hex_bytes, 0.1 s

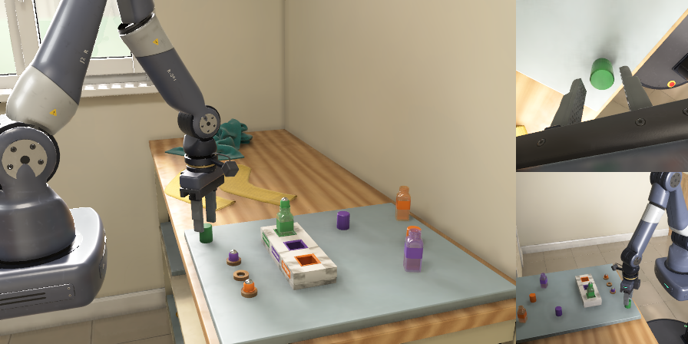R -124 432 989, 0 100 0, -39 0 -92, 44. Base. Camera 497, -1 31 95, 100 2 0

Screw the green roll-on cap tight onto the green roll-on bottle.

8017FB850800800800995800800800
